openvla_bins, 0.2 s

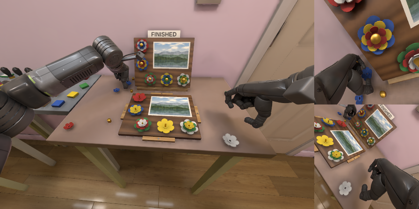R 237 31 332, 2 73 69, -32 -65 69, 27, tips 16 18 107, 16 76 108, 6 43 75, -10 40 66, -22 39 59. L -152 -102 574, 2 73 69, 12 68 -72, 20, tips 16 -22 106, 17 -70 108, 6 -43 74, -9 -40 66, -21 -39 59. Base. Head 3 26. Camera 1168, -2 -73 -69

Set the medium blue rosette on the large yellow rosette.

128 128 128 128 128 128 71 128 128 128 128 128 128 128 128 128 128 128 128 128 128 128 128 128 128 128 128 128 55 128 129 128 128 129 128 128 128 126 127 128 126 128 128 127 128 128 128 128 128
